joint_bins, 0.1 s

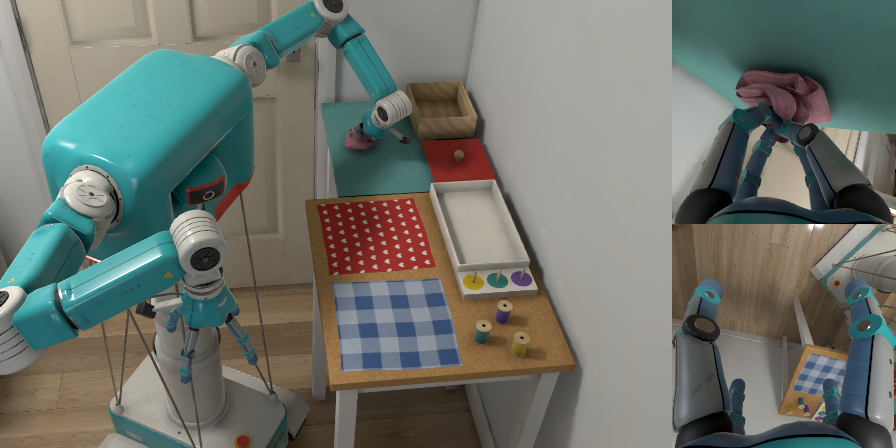R joints 68 89 -38 115 110 -108 -43, 363 -385 330, 0 0 -100, 0 100 0, 126, tips 0 -73 123, 72 0 123, 0 72 123, -72 0 123. L joints 33 93 -66 106 -107 94 -20, 223 611 52, -49 43 -76, 49 -58 -65, 0, tips 0 -4 121, 12 0 123, 0 -15 124, -12 0 123. Torso joints 453. Base. Camera 838 -1020 1282, -29 68 -67, 91 41 3

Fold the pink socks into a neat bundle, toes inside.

128 128 128 128 128 128 128 255 128 128 128 128 128 128 128 128 128 128 128 128 128 128 128 128 128 128 128 48 128 142 131 141 128 132 128 115 133 115 128 132 128 128 128 128
